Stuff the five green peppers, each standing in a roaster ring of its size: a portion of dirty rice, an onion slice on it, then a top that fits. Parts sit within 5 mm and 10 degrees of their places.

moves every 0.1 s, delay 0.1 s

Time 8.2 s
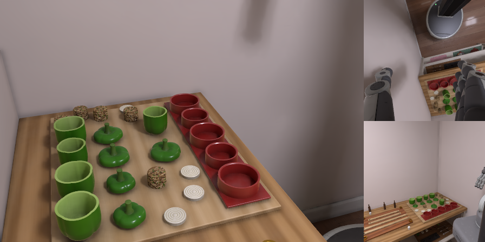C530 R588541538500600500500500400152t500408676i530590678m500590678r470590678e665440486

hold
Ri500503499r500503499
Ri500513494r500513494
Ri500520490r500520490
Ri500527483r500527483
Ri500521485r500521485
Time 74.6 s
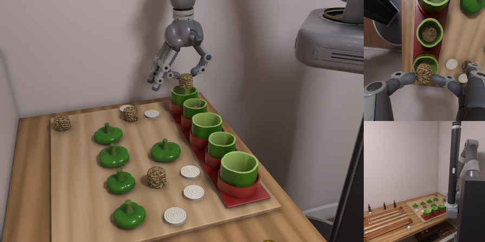C530 R503610509503600501406503465034t500469658i530604673m500527660r470600674e553457511

R500518501
R500520500
R500516500
R500510500501500501500
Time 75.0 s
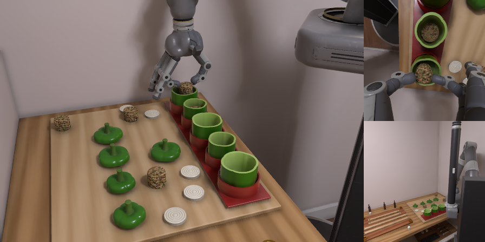C530 R503618510503600501406503465034t500469658i530604673m500527660r470600674e548461512

hold
hold
hold
hold
R500500500t500503498m500496499
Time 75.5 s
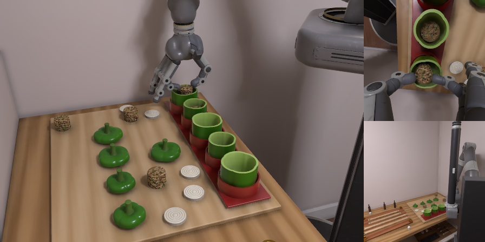C530 R503619510502600501406502465034t500469658i530604673m500527660r470600674e546462511

Rt500501500m500499500
Rt500499500m500501500
Rt500497500m500502500
Rt500496500m500504500
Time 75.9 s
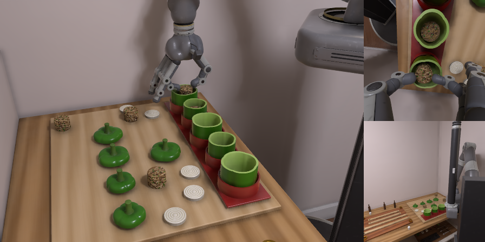C530 R503619510502600501406502465035t500469658i530604673m500527660r470600674e546462511

Rt500495500i500509494m500506500r500510494
Rt500497500i500513491r500516490
Ri500513491r500516489
Ri500512490r500513490
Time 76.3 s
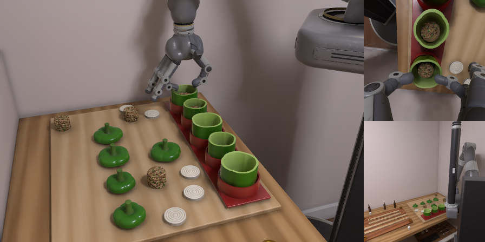C530 R503619510502600501406502465045t500465658i530613666m500533660r470612667e546462511

Ri500509493r500509492
Ri500506495r500506495
Ri500503497r500504497
Ri500501499
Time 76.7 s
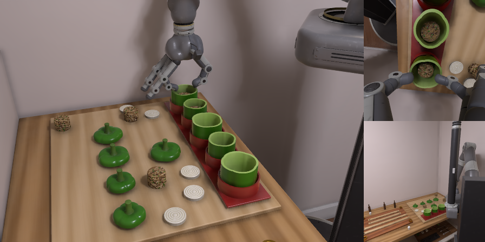C530 R503619510502600501406502465046t500464658i530624658m500534660r470623658e546462511

R498499500
R492496498499502500500
R483493495499504500500
R470495492499508500500
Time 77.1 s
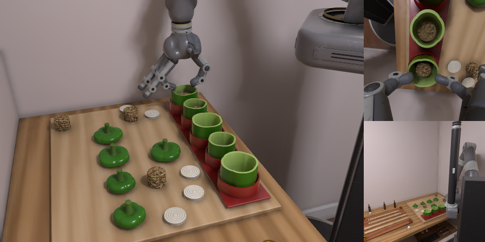C530 R500618509502600501406502467046t500464658i530624657m500534660r470625657e546462511

R459498489499512500500
R453501487499513500500
R452502487499513501500
R453503487499513501500
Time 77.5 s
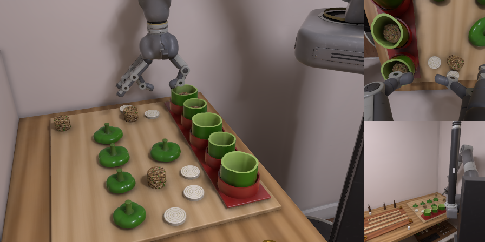C530 R479618503502600499401502486046t500464658i530624657m500534660r470625657e537470508

R453504486498514501500
R453504486498513502500
R453505487499513502500
R453505487499513502500
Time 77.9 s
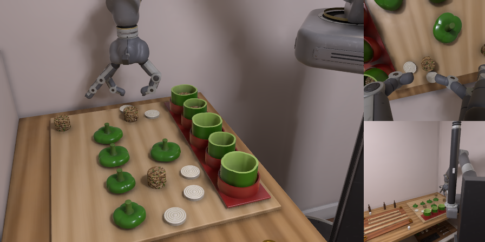C530 R461619498501600496400501505046t500464658i530624657m500534660r470625657e530478505

R453505487499514502500
R453505487499514502500
R453505487499513502500
R453505487499513502500
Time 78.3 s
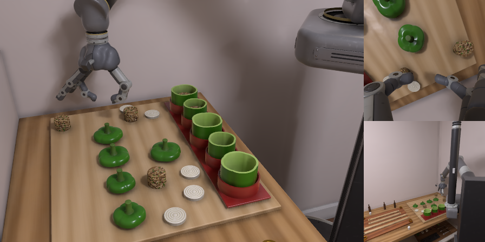C530 R440622492499600495404500526046t500464658i530624657m500534660r470625657e520491499

R453505487499513502500
R457504488499512502500
R462503490500512502500
R469502492500510503500
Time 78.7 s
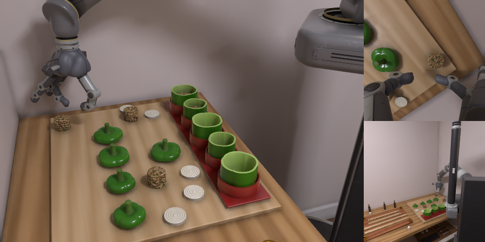C530 R420624486497600494411500545046t500464658i530624657m500534660r470625657e512510492

R477501494500508503500
R487500497500505502500
R495500500
hold
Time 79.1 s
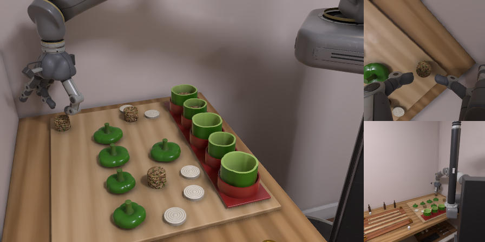C530 R412624483494600494416498554046t500464658i530624657m500534660r470625657e510525488

hold
hold
hold
hold
R500507499
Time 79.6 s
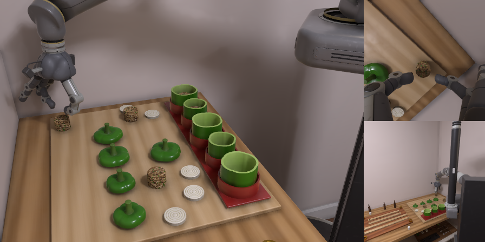C530 R411624484494600494416498554046t500464658i530624657m500534660r470625657e510524488

R500515498
R500517498
R500514499
R500507500
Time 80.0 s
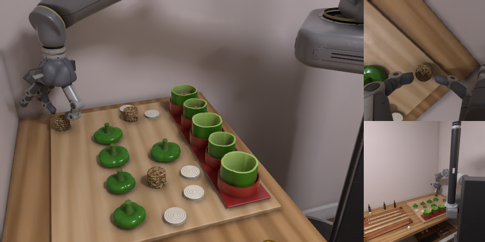C530 R411629483494600494416498554046t500464658i530624657m500534660r470625657e509528487

hold
hold
hold
Rt500503500m500495500
hold
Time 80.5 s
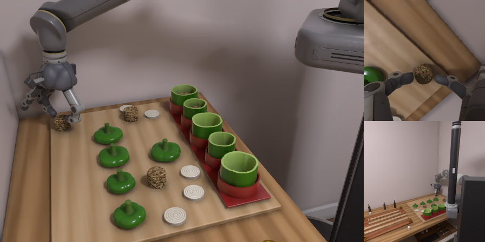C530 R411631483494600494416498554046t500464658i530624657m500533660r470625657e509530487

Rt500503500m500495500
Rt500506500m500495500
Rm500495500
Rt500500499m500499499
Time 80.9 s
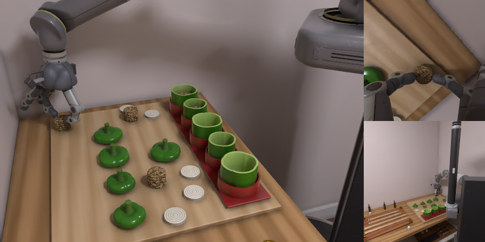C530 R411631483493600494416498554036t500468658i530624657m500528661r470625657e509530487

Rt500501499i500497502m500496498r500498501
Rt500502498i500493506m500495497r500494505
Rt500503499i500492506m500494498r500493506
R501499500i500492506r500492506
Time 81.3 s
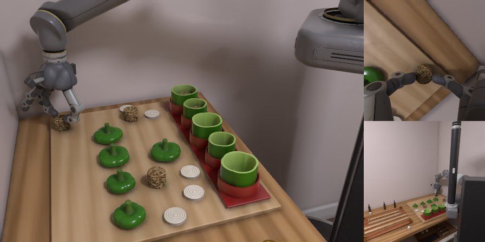C530 R411631483494600494416498554035t500469658i530620661m500527660r470621660e509530487

R500497500i500492506r500492506
R500495500i500492505r500492506
R504492499i500492505r500492505
R511487498499499500500i500492505r500493505
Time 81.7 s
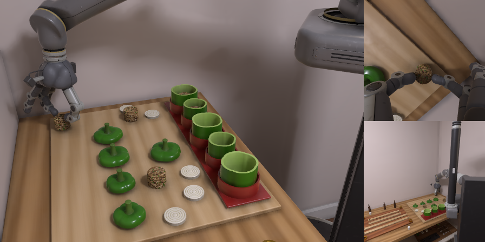C530 R412629483494600494416498554034t500469658i530609669m500526660r470610669e510526487

R520484496i500493504
R528485495500498499500i500494504r500496502e509452508
R533486494500498499500r500499500
R538486493500498499500
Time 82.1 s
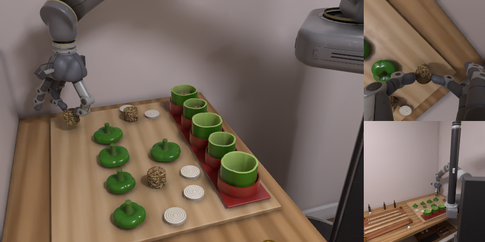C530 R421624481494600493414498552034t500469658i530602673m500526660r470604672e512511490

R545486491500497499500i500498501m500496499r500498501
R549486490500497499500
R550487490499497498500t500504498m500495498r500496502
R550489490499497498500
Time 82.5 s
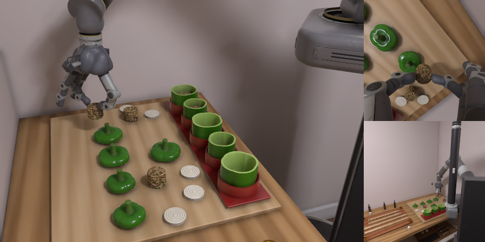C530 R441617477494600493413498548034t500469658i530600674m500526660r470603673e520488491

R550490490500497498500
R551490490500497498500
R550491490499497498500
R550492491499497498500
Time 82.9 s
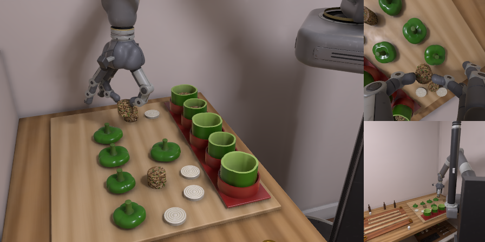C530 R464613472495600492410499544034t500469658i530599674m500526660r470601673e531472491

R550492491500497498500
R550493489500496498500
R550494489500496498500
R550495491500497498500
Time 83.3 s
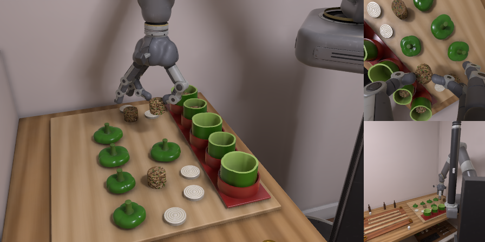C530 R489609467497600492408500539034t500469658i530599674m500526660r470601673e544458489

R550496491499497499500
R549498490499497499500
R547501490500497498500
R538503492500498498500
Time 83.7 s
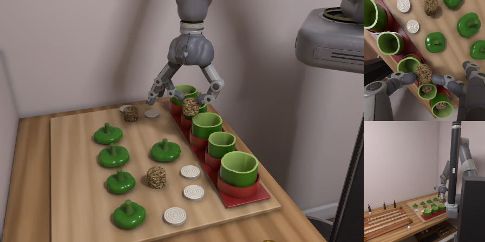C530 R508608464498600491406501535034t500469658i530599674m500526660r470601673e552453487

R525503495500498499500
R512502498
hold
hold
